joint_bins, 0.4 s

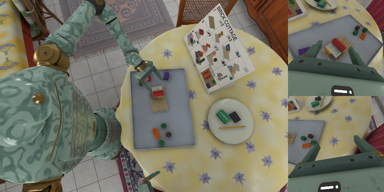R joints 5 59 -10 129 57 -62 -141, 464 -296 165, 72 26 -64, 34 -94 0, 110. L joints 98 64 -132 113 -54 -11 -44, 476 222 111, 58 -61 -54, -72 -70 1, 85. Torso joints 306. Base. Camera 384 -83 1039, 2 25 -97, 100 -6 1

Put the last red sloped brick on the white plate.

128 128 128 128 128 128 128 255 107 139 130 149 201 52 104 198 128 128 128 128
